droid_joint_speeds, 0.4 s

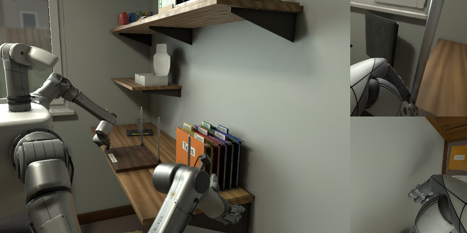R joints -2 54 27 129 -128 77 -37, 538 -403 214, 85 49 -17, 23 -66 -71, 104, tips 9 -10 133, 25 112 135, 7 113 135, -11 113 131. L joints 86 84 -119 92 -131 70 -1, 560 675 54, 57 32 -76, 49 -87 0, 0, tips 17 -40 134, 17 -61 135, 7 -49 68, -11 -47 60. Torso joints 740. Base. Camera -26 -978 619, 53 82 -22, 84 -54 2

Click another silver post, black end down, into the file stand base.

[0.01, 0.00, -0.01, 0.00, -0.01, 0.01, 0.00, 0.00, 0.000, 0.000, 0.000, 0.000, 0.000, 0.000, 0.000, 0.000, 0.000, 0.000, 0.000, 0.000, -0.05, -0.04, 0.00, -0.04, -0.01, -0.03, 0.03, 1.00, 0.000, 0.001, 0.003, 0.000, 0.000, 0.000, 0.000, 0.000, 0.000, 0.000, 0.000, 0.000, -0.001, 0.000, 0.000, 0.000]
